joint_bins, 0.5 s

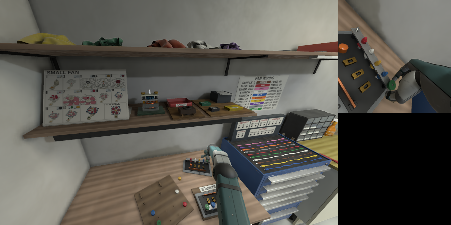R joints 17 76 42 29 -19, 797 -217 69, -9 -18 -98, 100 -3 -9, 19, tips 15 23 124, 15 70 125, 6 43 74. Torso joints 704. Base. Camera 33 169 872, 92 -4 -39, -4 -100 0

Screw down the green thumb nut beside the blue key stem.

125 114 165 83 78 46 128 128 128 128 128 129 128 128 128 128 128 128 128
